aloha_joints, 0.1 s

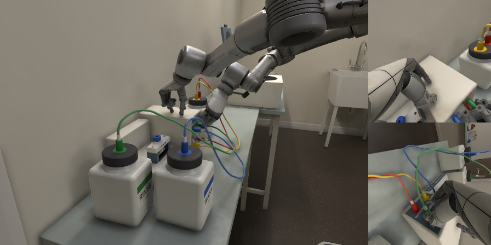R joints 61 33 -80 92 38 -46 -19, 708 -21 124, 59 -24 -77, 1 96 -29, 3, tips 16 36 133, 17 62 133, 7 49 68, -11 47 60. L joints 79 32 -93 70 71 -32 51, 806 31 188, -8 -19 -98, -94 35 1, 18, tips 15 -27 134, 16 -75 135, 7 -47 80, -11 -43 71. Torso joints 838. Base. Camera 530 874 452, 26 -91 -33, -96 -28 0
[1.383, 0.557, -1.625, 1.224, 1.247, -0.552, 0.894, 0.17, 0.015, -0.027, 0.134, 0.016, -0.075, 0.135, 0.007, -0.047, 0.080, -0.011, -0.043, 0.071, 1.063, 0.572, -1.404, 1.610, 0.669, -0.810, -0.325, 0.03, 0.016, 0.036, 0.133, 0.017, 0.062, 0.133, 0.007, 0.049, 0.068, -0.011, 0.047, 0.060, 0.838, 0.000, 0.000, 0.000]

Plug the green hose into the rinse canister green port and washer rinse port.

[1.361, 0.549, -1.623, 1.196, 1.258, -0.530, 0.865, 0.18, 0.015, -0.027, 0.135, 0.015, -0.076, 0.136, 0.007, -0.047, 0.080, -0.011, -0.043, 0.071, 1.084, 0.555, -1.411, 1.545, 0.720, -0.772, -0.375, 0.00, 0.020, 0.073, 0.115, 0.024, 0.030, 0.116, 0.007, 0.049, 0.068, -0.011, 0.047, 0.060, 0.838, 0.000, 0.000, 0.000]
